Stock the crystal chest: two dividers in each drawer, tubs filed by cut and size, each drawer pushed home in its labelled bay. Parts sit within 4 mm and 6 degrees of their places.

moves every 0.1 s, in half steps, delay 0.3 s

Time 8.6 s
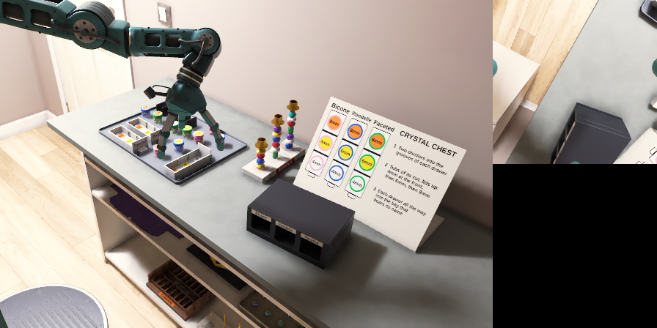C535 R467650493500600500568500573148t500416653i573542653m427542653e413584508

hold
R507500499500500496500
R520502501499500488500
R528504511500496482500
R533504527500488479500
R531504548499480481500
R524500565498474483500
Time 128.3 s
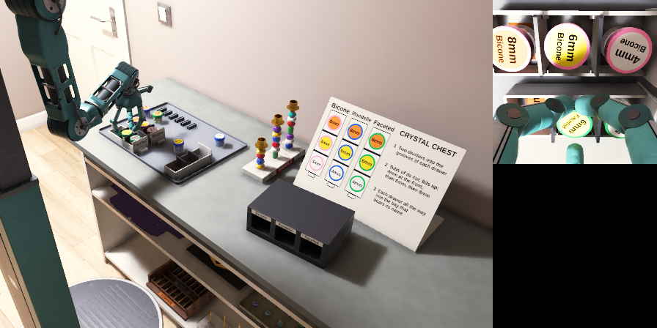C535 R404703600500600500530500405033t500490652i508505652m454527652e381658524

R548498601500462500500
R550498606500460500500
R549496604500460500500
R545498594500462500500
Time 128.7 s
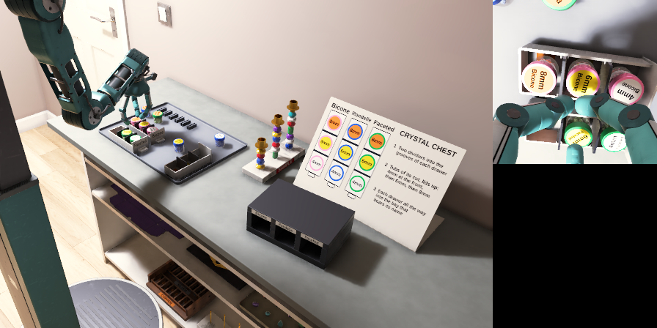C535 R409698613500600500545500411033t500490652i508505652m453527653e388656537

R534508575502470501500
R525518554502478501500
R513524527
R504522509
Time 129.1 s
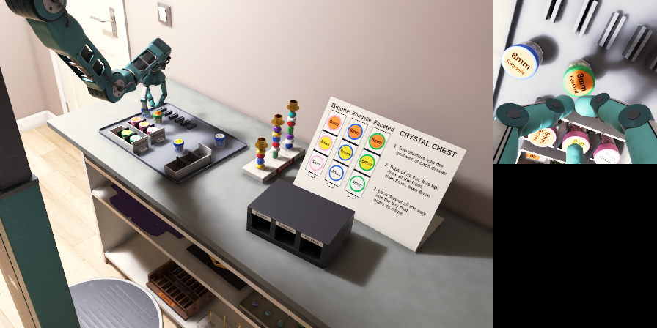C535 R420698635500600500570500428033t500490652i508505652m453527653e402642564

hold
R499504497
hold
hold
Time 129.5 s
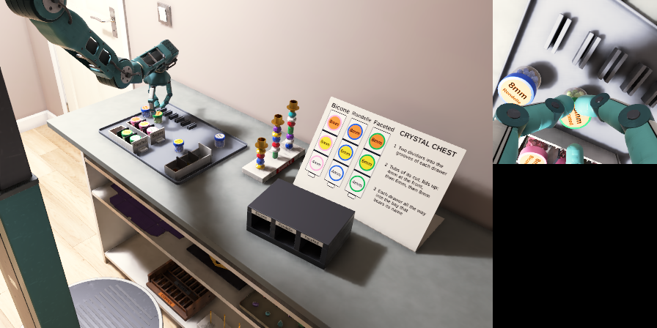C535 R422702639500600500573500432033t500490652i508505652m453527653e404638569

R501508503500498500500
R503516504
R501524503
R500526500
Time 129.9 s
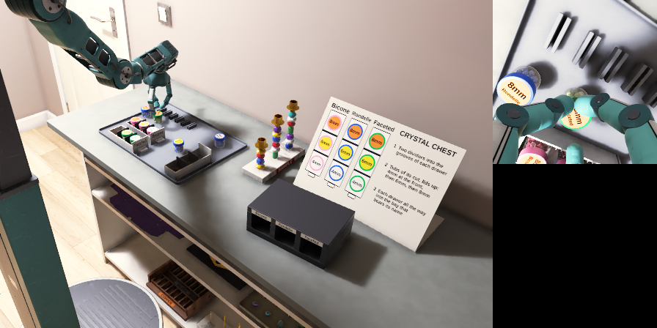C535 R422703639500600500573500432033t500490652i508505652m453527653e404639568

R500520496
R498510495
R498504495
hold
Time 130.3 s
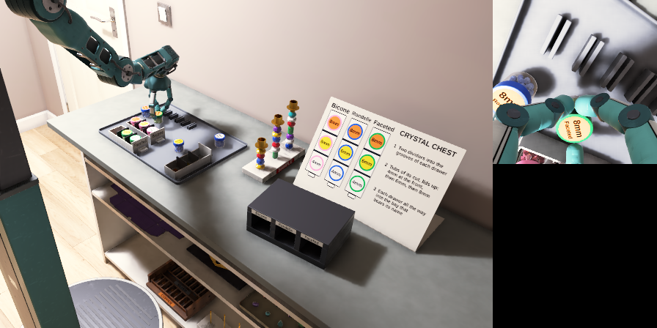C535 R422708639500600500574500432033t500490652i508505652m453527653e405638570

hold
hold
Rm510494500
hold
hold
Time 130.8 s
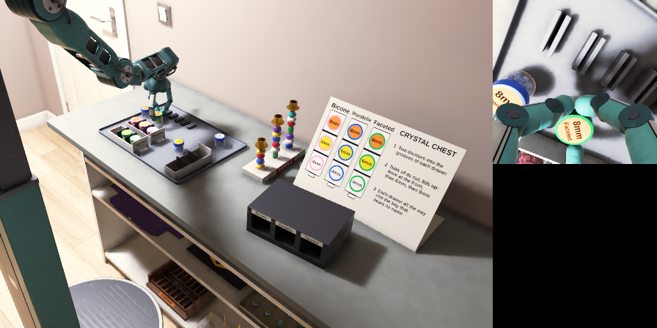C535 R422708638500600500574500432033t500490652i508505652m453527653e405638569

hold
Ri501500500m505497499
Ri501501501m507496499
Rm509495498
Rm510494498
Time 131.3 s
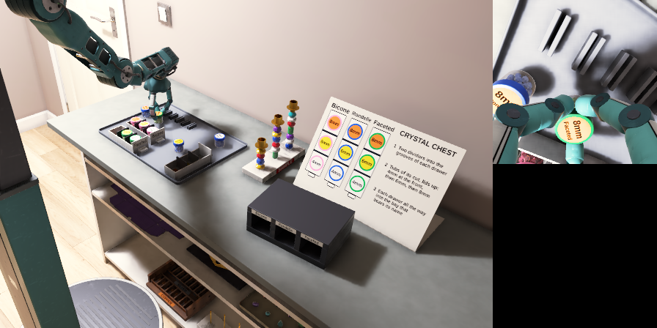C535 R422708638500600500573500432027t500490652i508505652m461523653e405638569

Rt500501500m510494499
Rt500502500i499499500m510494499
hold
hold
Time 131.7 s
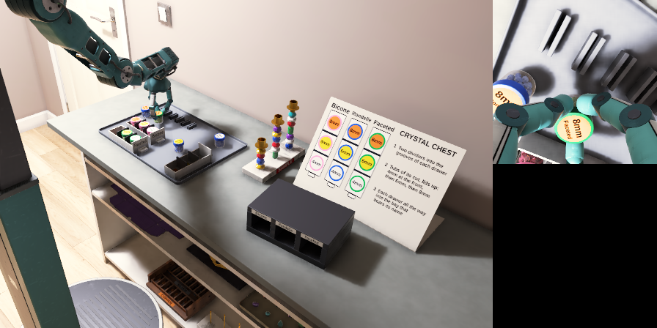C535 R422708639500600500573500432027t500489653i510506653m463521652e405638569

R500490500
R500478500
R500456500
R496440495501502498500
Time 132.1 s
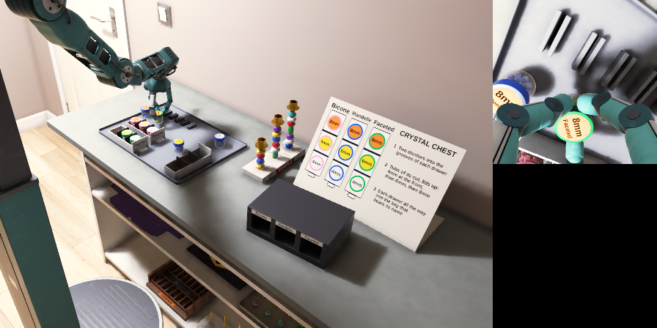C535 R422708638500600500573500432027t500488654i510506654m464521653e405638569

R474442472501514498500
R449458443500526500500
R431474422499536502500
R423486415499542502500
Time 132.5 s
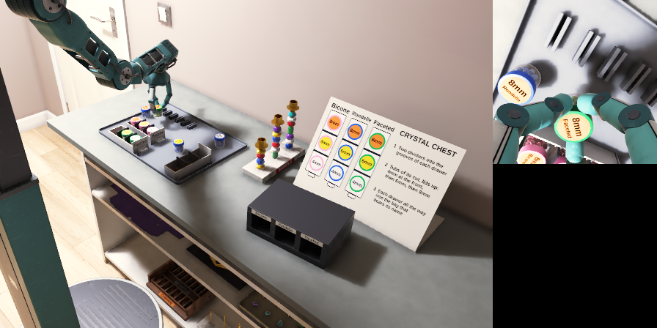C535 R421700638500600501573500432027t500488654i510506654m464521653e404640567

R419494413499544502500
R426498419500542500500
R438502430498534499500
R452506447498526499500
